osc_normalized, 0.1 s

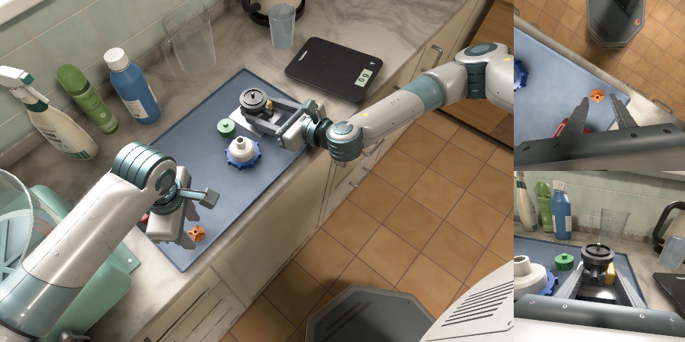R 706 -28 974, 92 23 -30, 25 -97 0, 66. L 520 280 988, 0 0 -100, -79 62 0, 51. Base. Camera 217 255 1650, 44 -22 -87, -57 -82 -8

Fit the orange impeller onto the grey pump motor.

[0.000, 0.000, 0.000, 0.000, 0.000, 0.000, 0.13, -0.004, 0.000, -0.002, 0.000, 0.000, 0.000, 0.21, 0.000, 0.000, 0.000]
